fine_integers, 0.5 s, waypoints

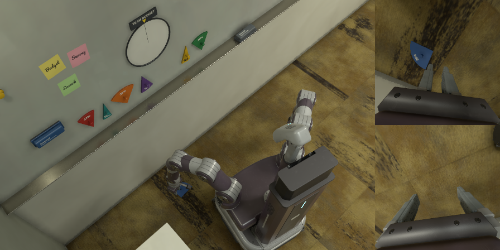R 296 -458 222, 0 0 -100, 0 100 0, 94. L 343 361 172, 1 0 -100, -51 86 0, 24. Base. Camera -430 583 2237, 47 -21 -86, -49 -87 -6
29588,-45849,22248,1,-31396,-24,9400,34327,36128,17199,-8373,30206,-40,2423,0,0,0

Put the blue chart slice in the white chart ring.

29592,-45848,22212,0,-31398,-14,9400,39912,30828,5392,-4748,31040,65,2423,4,20,0
